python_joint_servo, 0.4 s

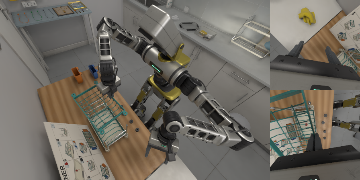R joints 128 11 -112 84 -51 83 -33, 429 -10 276, 0 -1 -100, -99 -11 0, 3. L joints 112 73 -93 118 -100 99 -104, 425 365 252, 34 24 -91, 57 -82 -1, 76. Torso joints 377. Base. Camera 590 359 852, -41 -45 -79, -80 60 7
right.servo_j([2.241, 0.186, -1.958, 1.471, -0.889, 1.449, -0.571])
right.gripper.move(0.003)
left.servo_j([1.963, 1.281, -1.621, 2.058, -1.747, 1.723, -1.813])
left.gripper.move(0.076)
torso.move(0.377)
base.move(0.000, 0.000, 0.000)

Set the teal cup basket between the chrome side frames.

right.servo_j([2.195, 0.100, -1.991, 1.472, -0.906, 1.350, -0.410])
right.gripper.move(0.000)
left.servo_j([1.963, 1.282, -1.620, 2.060, -1.747, 1.722, -1.813])
